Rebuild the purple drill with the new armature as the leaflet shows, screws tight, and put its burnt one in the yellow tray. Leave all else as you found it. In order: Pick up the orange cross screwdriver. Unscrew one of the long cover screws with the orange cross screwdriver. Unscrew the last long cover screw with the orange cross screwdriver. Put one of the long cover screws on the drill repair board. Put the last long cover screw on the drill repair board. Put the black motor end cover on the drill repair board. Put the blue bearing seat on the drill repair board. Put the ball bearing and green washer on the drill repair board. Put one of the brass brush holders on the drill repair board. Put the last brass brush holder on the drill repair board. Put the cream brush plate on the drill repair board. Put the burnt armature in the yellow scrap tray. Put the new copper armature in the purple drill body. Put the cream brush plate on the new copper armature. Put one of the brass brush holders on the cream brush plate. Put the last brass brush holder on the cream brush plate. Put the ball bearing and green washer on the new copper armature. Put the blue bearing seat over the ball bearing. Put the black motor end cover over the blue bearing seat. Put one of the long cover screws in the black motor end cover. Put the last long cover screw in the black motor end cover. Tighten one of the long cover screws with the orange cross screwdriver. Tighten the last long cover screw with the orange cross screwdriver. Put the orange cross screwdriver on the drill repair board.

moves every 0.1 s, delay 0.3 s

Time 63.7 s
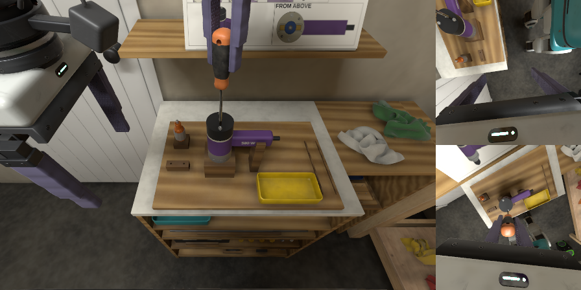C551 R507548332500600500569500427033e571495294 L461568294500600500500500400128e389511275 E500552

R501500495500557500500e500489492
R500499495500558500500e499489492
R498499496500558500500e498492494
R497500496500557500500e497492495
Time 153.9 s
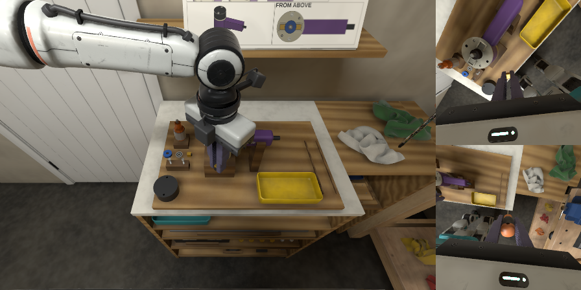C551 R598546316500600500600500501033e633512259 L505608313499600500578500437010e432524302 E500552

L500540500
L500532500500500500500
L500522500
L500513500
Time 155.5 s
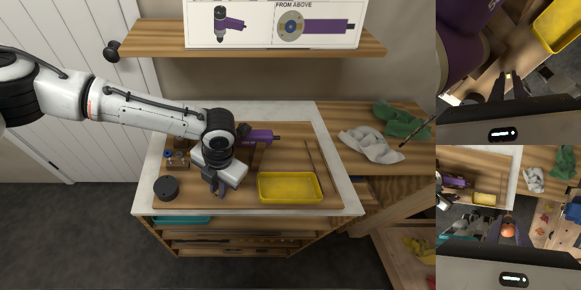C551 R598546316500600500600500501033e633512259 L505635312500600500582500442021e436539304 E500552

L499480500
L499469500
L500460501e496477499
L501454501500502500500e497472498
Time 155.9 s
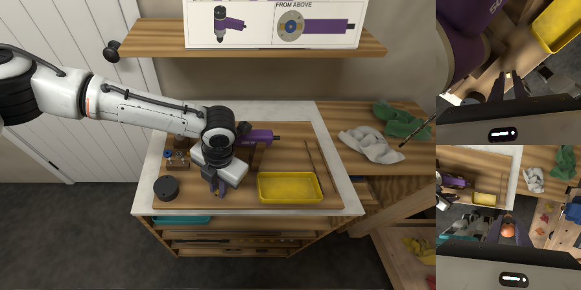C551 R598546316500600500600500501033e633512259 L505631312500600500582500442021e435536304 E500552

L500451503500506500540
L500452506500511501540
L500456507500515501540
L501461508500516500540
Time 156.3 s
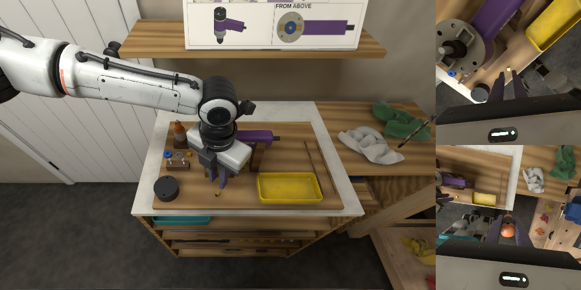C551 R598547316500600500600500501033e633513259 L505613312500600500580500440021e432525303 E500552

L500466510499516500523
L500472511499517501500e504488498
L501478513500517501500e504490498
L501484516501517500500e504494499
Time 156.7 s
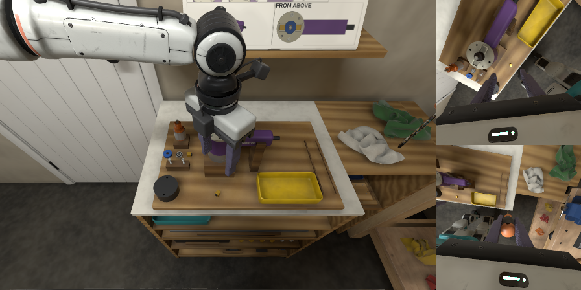C551 R598546316500600500600500501033e633513259 L505594316500600500565500424080e431518301 E500552

L501490518500517500500
L501495519500517500500
L501498520500517500500
L501499521500517500500
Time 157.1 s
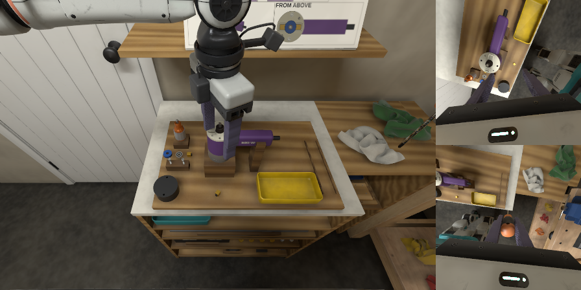C551 R598546316500600500600500501033e633512259 L505585322500600500542500409080e433515301 E500552

L500500521501518500500
L500502522501517500500
L501505517501513500500
L501508507
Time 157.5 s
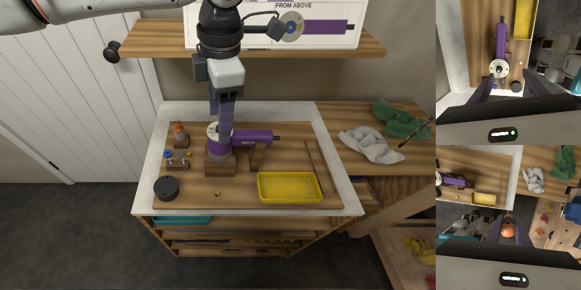C551 R598546316500600500600500501033e633512259 L505584331500600499517499401080e437518302 E500552

L500508502501502500500
hold
hold
hold
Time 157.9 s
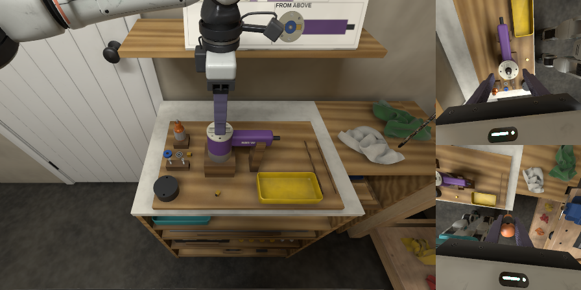C551 R598546316500600500600500501033e633512259 L505586337500600500501500400080e439520303 E500552

hold
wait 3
L500505499
L500511499
L500515499
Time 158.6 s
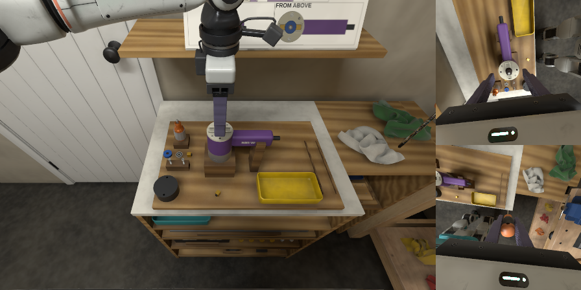C551 R598546316500600500600500501033e633512259 L505587337500600500501500400080e438520303 E500552

L500515500
L500515500e501504501
L500513500
L500507500
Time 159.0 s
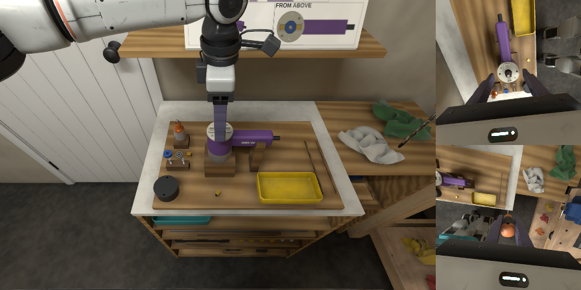C551 R598546316500600500600500501033e633512259 L505593337500600500500500400080e438524303 E500552

hold
hold
L500499500500500500480
hold
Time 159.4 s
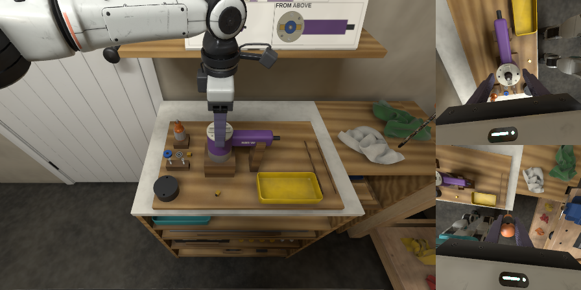C551 R598546316500600500600500501033e633512259 L505596337500600500501500400080e438524303 E500552

L500500500
hold
hold
hold
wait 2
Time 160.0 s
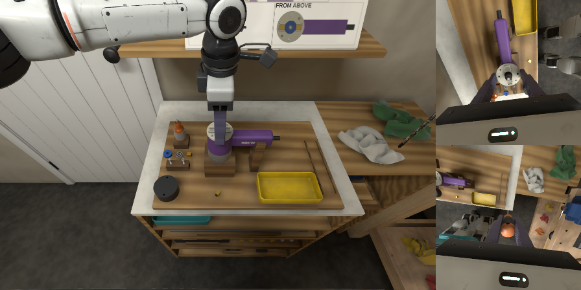C551 R598546316500600500600500501033e633512259 L505596337500600500501500400067e438524303 E500552

L500494500500500500490
L500486500
L499478500
L497474497500498500500
L489481486500494500500
L480492474499491500500e473489494
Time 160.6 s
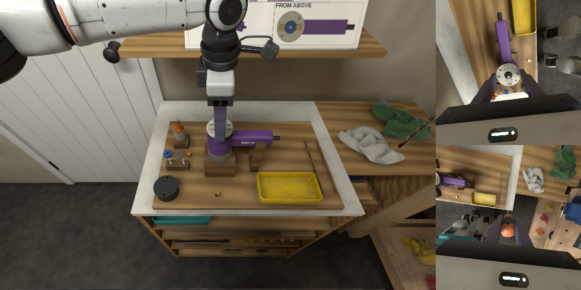C551 R598546316500600500600500501033e633512259 L505591337500600500500500400067e438522303 E500552

L474499466499488500500
L472505463499486500500
L476520468499485500500
L482534476499485501500
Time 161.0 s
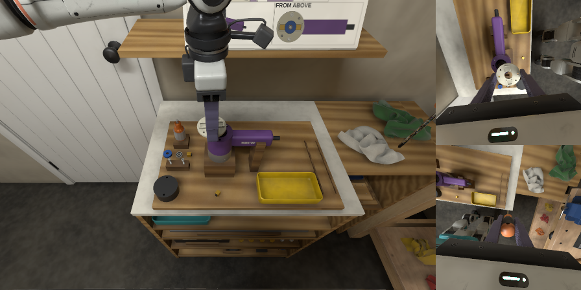C551 R598546316500600500600500501033e633512259 L498586327500600501514501401067e427517300 E500552

L488544484499487501500
L492547489499490500500e493520501
L495548493499493499500e495521501
L497549496500495499500e499524502
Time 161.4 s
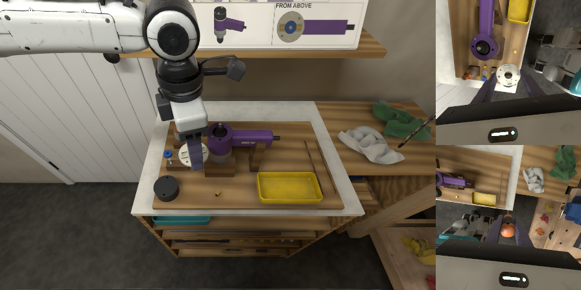C551 R598546316500600500600500501033e633513259 L489599315499600500535501406067e417523298 E500552

L498549498e504526503
L500545499e504522502
L500538500
L500530500
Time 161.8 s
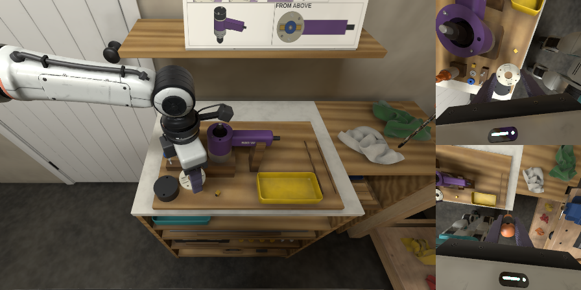C551 R598547316500600500600500501033e633513259 L488621313500600499543499410067e417534299 E500552

L500521500
L500513499
L500506500
hold
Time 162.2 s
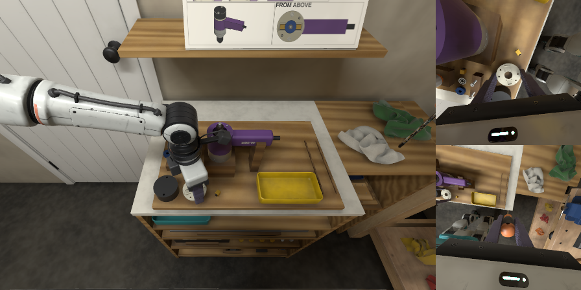C551 R598546316500600500600500501033e633512259 L488635313500600500542500409067e419541299 E500552

hold
L500500500500500500513
hold
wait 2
L500499500
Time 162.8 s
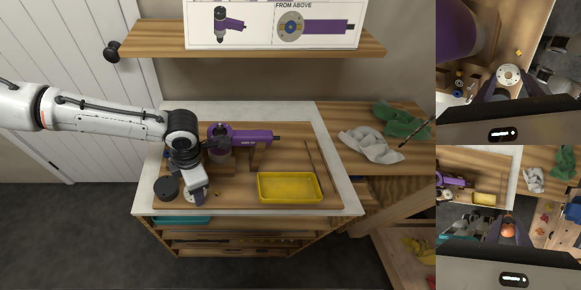C551 R598546316500600500600500501033e633512259 L488636313500600500543500410067e419542299 E500552

L500494500
L500486501
L500476500
L500467499
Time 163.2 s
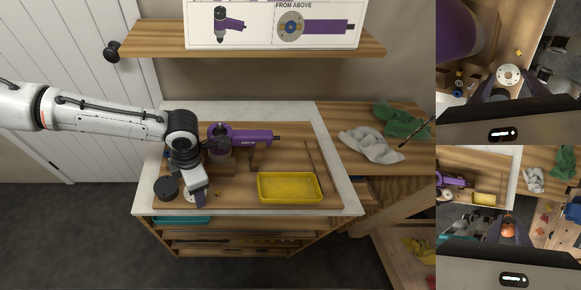C551 R598546316500600500600500501033e633512259 L488636313500600500543500410080e419541299 E500552

L500459500
L501454502500501501460e496472498
L503452505500503501460e502472499
L506453507499505500460e504476499
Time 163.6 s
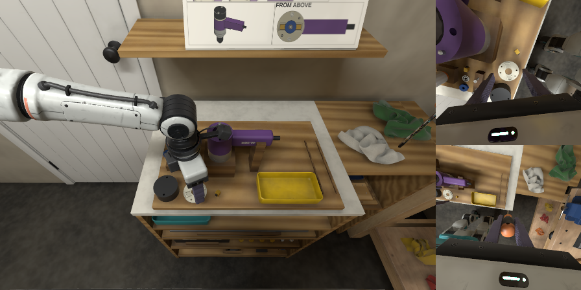C551 R598546316500600500600500501033e633512259 L488624313500600500543500410080e416534299 E500552

L508454511499507500500
L511456515500509500465
L515459519500511500500
L518465523500512501500
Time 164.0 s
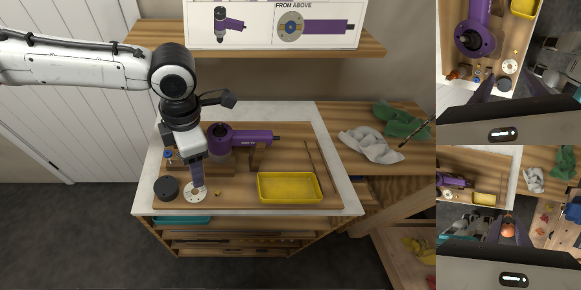C551 R598546316500600500600500501033e633512259 L490602316500600500537500407057e418523298 E500552

L522477528500514501500
L524490531500515500500
L522498529500514500500
L517503523501511500500e526502504
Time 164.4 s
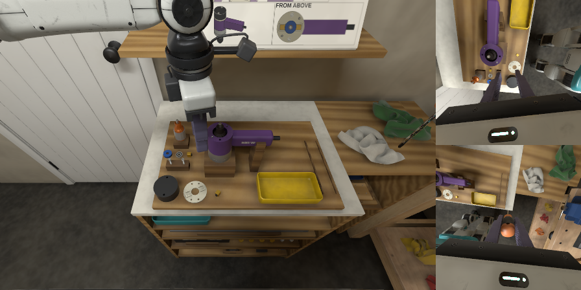C551 R598546316500600500600500501033e633512259 L497585325500600500520500402032e428518300 E500552

L509507513
L503509505
L500507501501500499500
hold
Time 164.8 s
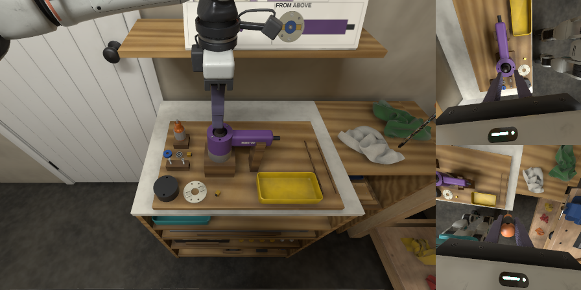C551 R598546316500600500600500501033e633512259 L505585336499600499501499400033e439519302 E500552

hold
hold
hold
hold
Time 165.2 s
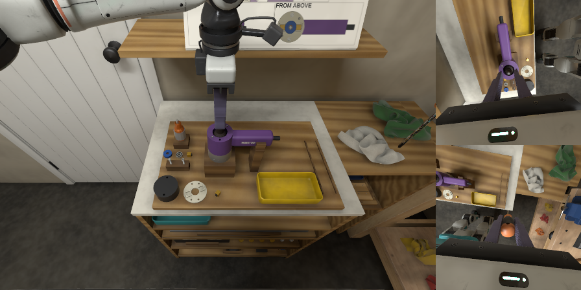C551 R598546316500600500600500501033e633513259 L505587337500600500501500400033e438520303 E500552

hold
L500505500
L500510500
L500513499
L500513499
L500513500
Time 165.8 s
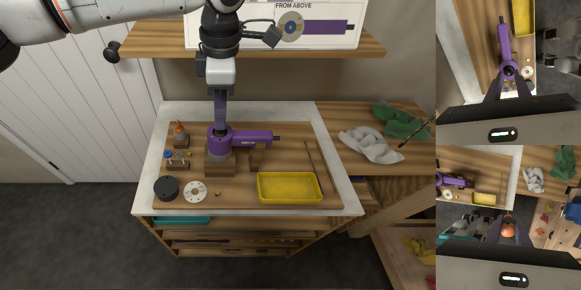C551 R598546316500600500600500501033e633513259 L505589337500600500501500400033e438521303 E500552

L499511501
L499506500
hold
hold
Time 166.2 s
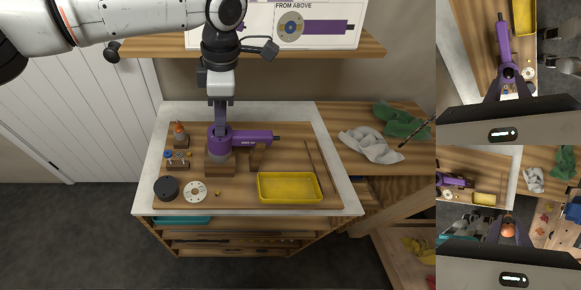C551 R598546316500600500600500501033e633512259 L505595337500600500501500400033e438524303 E500552

L501500500500500500467
hold
L500500500
hold
hold
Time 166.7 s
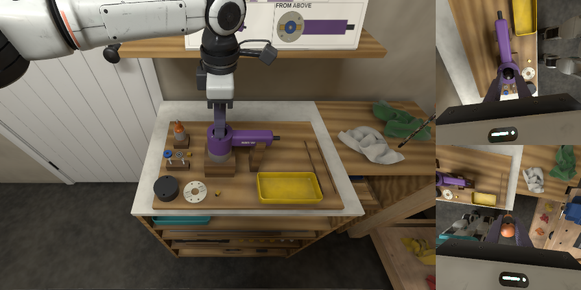C551 R598546316500600500600500501033e633513259 L505595337500600500501500400033e438524303 E500552

hold
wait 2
L500494500
L500487500
L500481500
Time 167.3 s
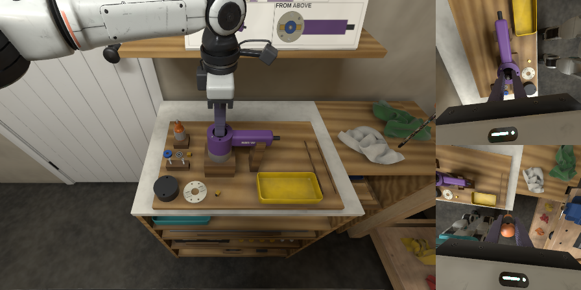C551 R598546316500600500600500501033e633513259 L505595337500600500501500400019e438524303 E500552

L500477500e502486498
L500471500e502483497
L500465500e502482496
L500462500e504482496
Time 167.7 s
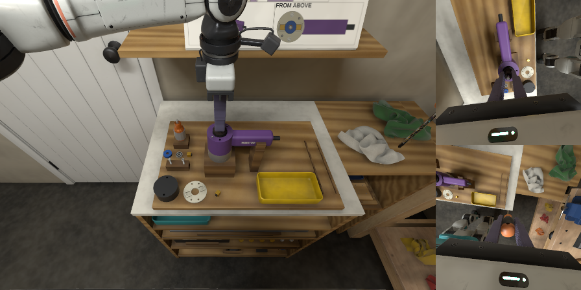C551 R598546316500600500600500501033e633512259 L505588337500600500501500400019e438521303 E500552

L502463497e505483496
L511474485501500498500e503487497
L521486473502500496500e499491497
L528496465503500495500e499495498
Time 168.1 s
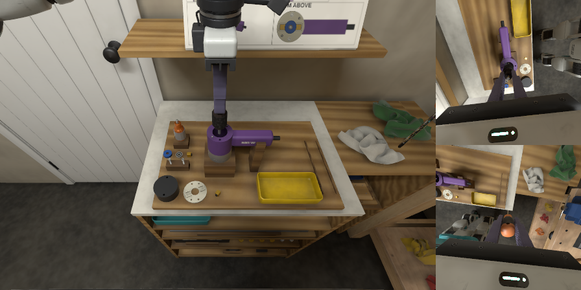C551 R598546316500600500600500501033e633512259 L506572336500600500501500400019e440513301 E500552

L533503463503500493500e501497499
L539511468504500490500
L543517475505500488500
L546522484506500487500
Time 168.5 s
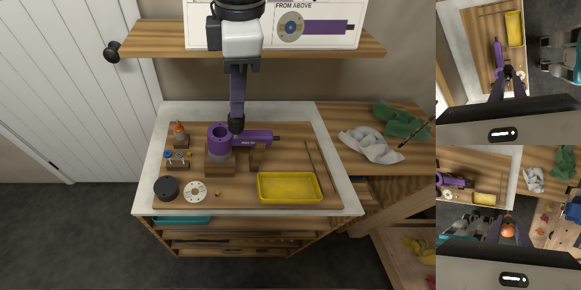C551 R598546316500600500600500501033e633513259 L518570322508600505502505400019e440510300 E500552

L547525491507500486500
L546528495507500485500e513517504
L544530496507500485500
L537531496506501488500
